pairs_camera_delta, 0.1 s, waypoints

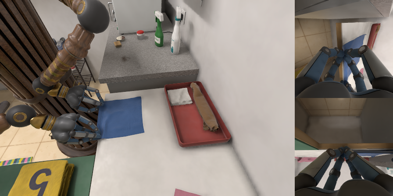R -248 177 649, 74 40 55, 40 -91 12, 2, tips 0 -9 181, 11 0 184, -1 12 182, -11 2 184. L -266 35 783, 82 34 47, 34 -94 8, 6, tips 0 14 173, 10 -1 171, 1 -12 173, -11 1 172. Base. Camera 1419, -5 -68 -74

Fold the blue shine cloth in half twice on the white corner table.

R: position x=+1 y=+0 z=+0 rotation rx=-0.2 ry=-0.8 rz=-0.2 grip=-2 thumb thumb_x=+0 thumb_y=+11 thumb_z=-5 index index_x=-17 index_y=+1 index_z=-8 middle middle_x=+1 middle_y=-15 middle_z=-7 ring ring_x=+18 ring_y=-2 ring_z=-8 | L: position x=-3 y=-3 z=+3 rotation rx=+0.1 ry=+0.0 rz=+0.0 grip=-6 thumb thumb_x=+0 thumb_y=-10 thumb_z=-6 index index_x=-13 index_y=+1 index_z=-8 middle middle_x=-1 middle_y=+16 middle_z=-10 ring ring_x=+15 ring_y=-1 ring_z=-9 | base forward=+0 left=+0 turn_left=+0.0
